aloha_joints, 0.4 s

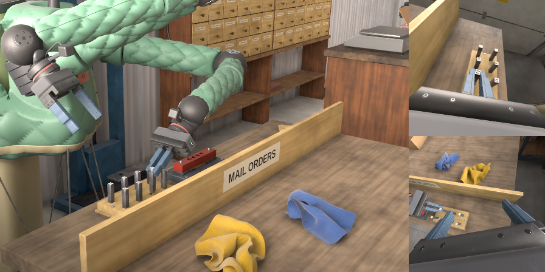R joints 117 -1 80 142 -84 -104 45, 344 -631 283, 66 -10 -74, -12 -99 3, 110. L joints 84 0 -94 103 -74 36 -29, 456 -435 92, -41 -70 -58, -87 50 0, 11. Torso joints 576. Base. Camera 710 -1786 653, -9 94 -32, 100 10 2
[1.466, 0.006, -1.641, 1.797, -1.283, 0.636, -0.515, 0.10, 2.050, -0.015, 1.398, 2.485, -1.461, -1.808, 0.783, 1.00, 0.576, 0.000, 0.000, 0.000]

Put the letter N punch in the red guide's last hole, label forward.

[1.537, 0.085, -1.557, 1.863, -1.201, 0.702, -0.504, 0.00, 2.055, -0.021, 1.387, 2.482, -1.471, -1.810, 0.792, 1.00, 0.570, 0.000, 0.000, 0.000]
